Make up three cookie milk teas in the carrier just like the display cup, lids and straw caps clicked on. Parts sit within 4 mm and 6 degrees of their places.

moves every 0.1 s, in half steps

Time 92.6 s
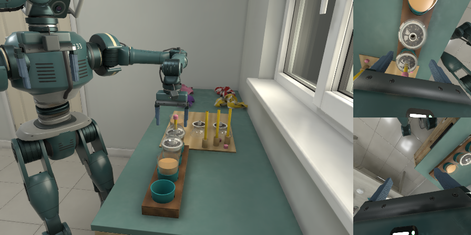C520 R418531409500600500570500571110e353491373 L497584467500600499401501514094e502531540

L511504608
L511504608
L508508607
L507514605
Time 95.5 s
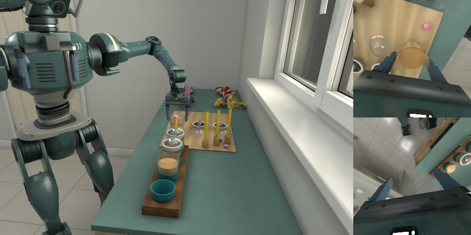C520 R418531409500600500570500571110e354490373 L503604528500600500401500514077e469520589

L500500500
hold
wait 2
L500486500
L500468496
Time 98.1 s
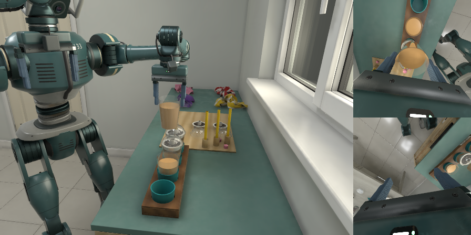C520 R418531409500600500570500571110e354491373 L495557442500600500401500514077e504520515

L491532396
L491532396
L492530402
L491528407
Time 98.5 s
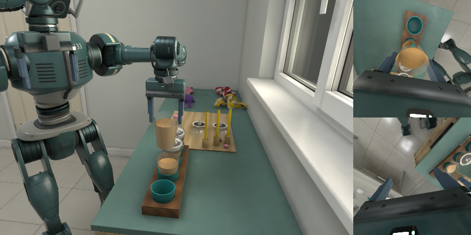C520 R418531409500600500570500571110e354491373 L492564419499600500401499513077e498522493

L494524420
L496520439
L499514459
L501508474
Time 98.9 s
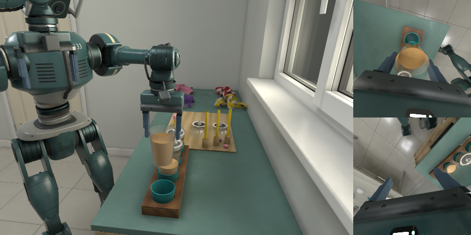C520 R418531409500600500570500571110e354491373 L491568405500600500401500514077e491523480

L502504487
L501500497
hold
hold
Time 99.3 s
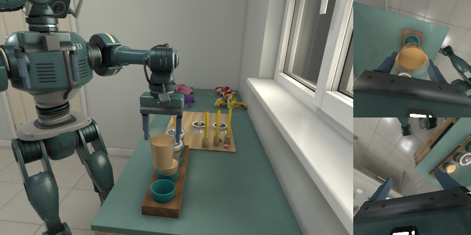C520 R418531409500600500570500571110e354491373 L491569404500600500401500514077e490523479

L502510499
L502526499
L501550502
L501566502
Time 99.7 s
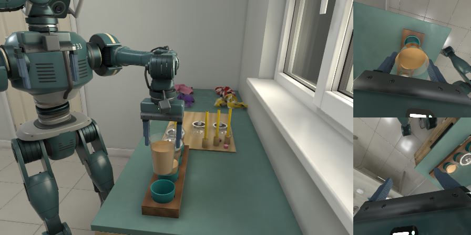C520 R418531409500600500570500571110e354491373 L491575404500600500401500514077e490526479

L500574500
L500574500
L498566501
L498554501
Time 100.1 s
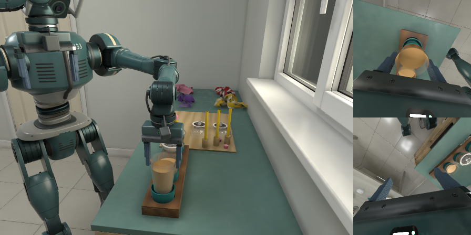C520 R418531409500600500570500571110e353491373 L491592404500600500401500514077e489534479

L500542500
L500532500
L500522500
L500514500
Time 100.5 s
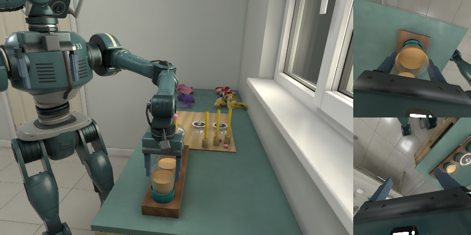C520 R418531409500600500570500571110e353491373 L491600404500600500401500514077e489538479

L500506500
hold
hold
hold
L501504502
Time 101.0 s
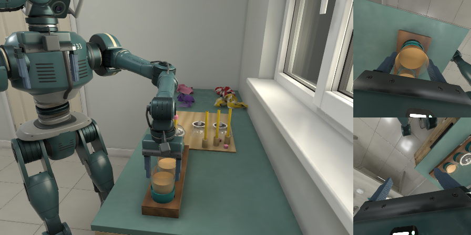C520 R418531409500600500570500571110e354491373 L491601404500600500401500514077e488538479

L501510502
L500510500
L498508501500500500514
L498504501
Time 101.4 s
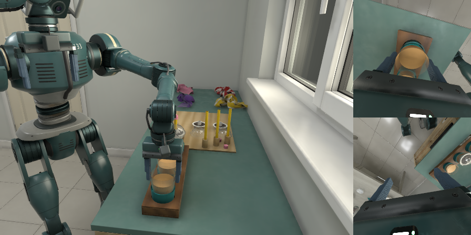C520 R418531409500600500570500571110e354491373 L491603404500600500401500514082e488539479

hold
hold
hold
hold
L500486500
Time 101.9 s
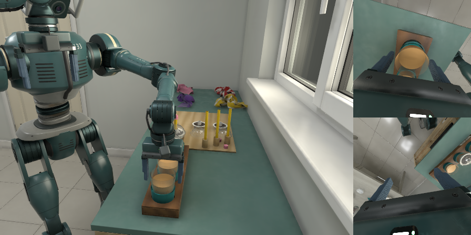C520 R418531409500600500570500571110e354491373 L491603404500600500401500514091e488540479

L501468502
L507446512
L515434528
L529442560
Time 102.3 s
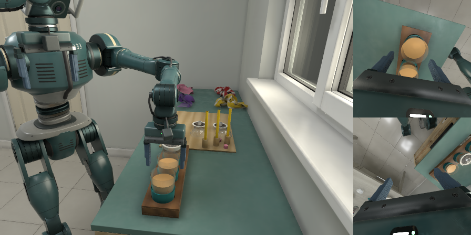C520 R418531409500600500570500571110e353491373 L493591408500600499401500514091e492534482

L542462585501500502460
L549474597501500502460
L547476598503500501460
L546478596502500499460
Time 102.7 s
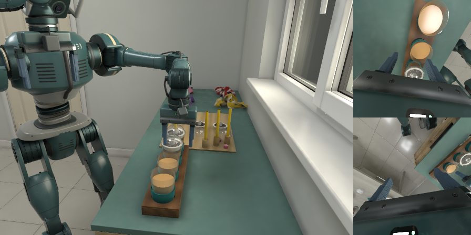C520 R418531409500600500570500571110e353491373 L503585429500600500401500514068e501531502

L547478598500500500468
L548480599
L548484599
L547486598
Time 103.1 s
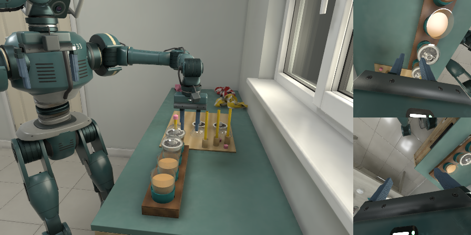C520 R418531409500600500570500571110e353491373 L514580451500600500401500514040e504529524

L549488597
L550488598
L547488598
L547488598
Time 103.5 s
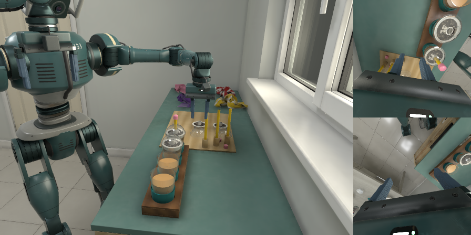C520 R418531409500600500570500571110e353491373 L525578473500600500401500514040e502528542

L547488598e480486571
L548490599
L549492597
L549496597
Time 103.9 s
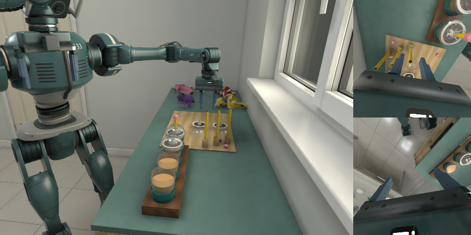C520 R418531409500600500570500571110e353491373 L536576495500600500401500514040e497526557

L549504597
L546520596
L544536593
L544548588
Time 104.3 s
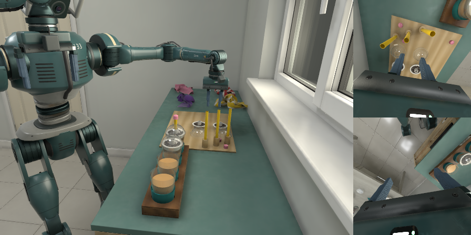C520 R418531409500600500570500571110e353491373 L545580513500600500401500514040e491526566

L542556585
L541558583
L541558583
L540556581
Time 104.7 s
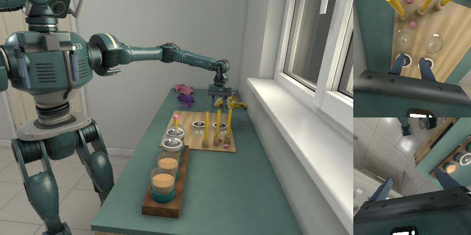C520 R418531409501600500570500571110e353491373 L555594534500600500401500514040e490528569

L537552578
L531542563
L525534550
L519526535
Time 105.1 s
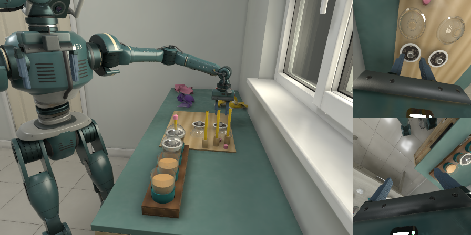C520 R418531409500600500570500571110e353491373 L562603548500600500401500514040e491530567

L511516522
L506506510
hold
L500500500
hold
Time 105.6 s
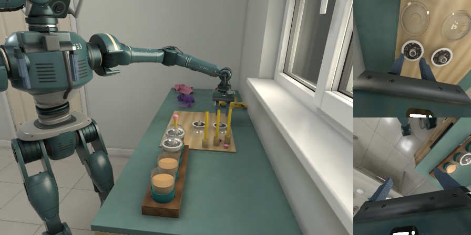C520 R418531409500600500570500571110e353491373 L563605550500600500401500514040e492531566

hold
hold
L498510501
L498522504
L498536504
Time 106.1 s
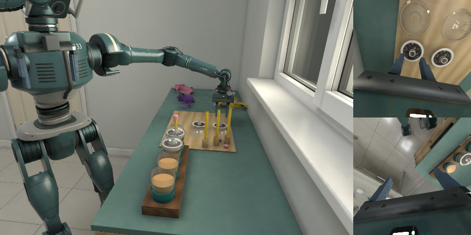C520 R418531409500600500570500571110e354491373 L562607550500600500401500514040e492531566

L498544504
L499542503
L500536500
L500526500
